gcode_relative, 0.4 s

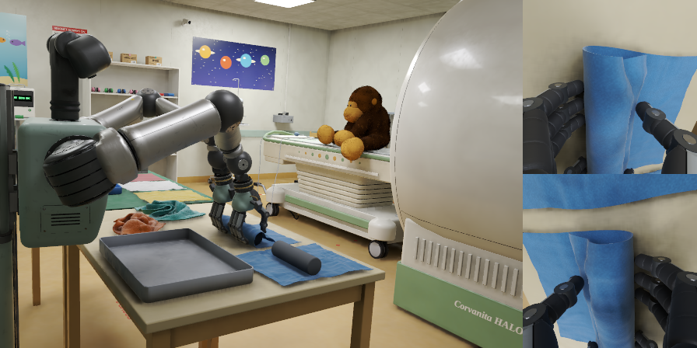R 597 101 836, 25 3 -97, -96 -12 -25, 60, tips 0 -40 145, 23 38 147, 0 38 147, -23 38 147. L 579 231 836, 25 3 -97, 96 12 25, 61, tips 0 41 145, 23 -38 147, 0 -38 147, -23 -37 147. Base. Camera 14 -1173 1233, 42 89 -15, 91 -42 5

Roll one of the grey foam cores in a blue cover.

T1 G91 G1 X0.0 Y0.0 Z0.0 A0.0 B0.0 C0.0 S35.5
T1 M100 (thumb) 0.0 5.2 0.0
T1 M100 (index) 0.0 -5.7 0.1
T1 M100 (middle) 0.0 -5.7 0.1
T1 M100 (ring) 0.0 -5.7 0.0
T2 G91 G1 X0.0 Y0.0 Z0.0 A0.0 B0.0 C0.0 S35.8
T2 M100 (thumb) 0.0 -5.2 0.0
T2 M100 (index) 0.0 5.7 0.0
T2 M100 (middle) 0.0 5.6 0.1
T2 M100 (ring) 0.0 5.6 0.1
